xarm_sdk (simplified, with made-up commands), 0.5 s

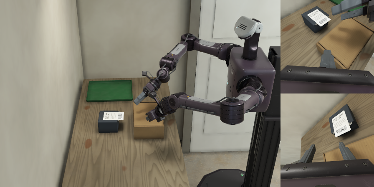R 638 14 175, 71 43 -56, -3 -77 -64, 68. L 570 141 155, 48 -52 -71, -74 -68 0, 0. Base. Camera 555 1724 1241, 3 -86 -51, -100 -3 -1
right.set_servo_cartesian([637.8, 14.4, 175.0, -131.5, -31.9, -33.5])
right.set_gripper_position(527)
left.set_servo_cartesian([570.5, 140.9, 154.7, -179.8, -45.1, -47.6])
left.set_gripper_position(0)
base.move(0.0, 0.0, 0.0)

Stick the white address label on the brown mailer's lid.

right.set_servo_cartesian([672.1, 8.8, 156.1, -128.8, -14.5, -63.8])
left.set_servo_cartesian([570.5, 140.9, 155.0, -179.8, -45.1, -47.6])
left.set_gripper_position(2)
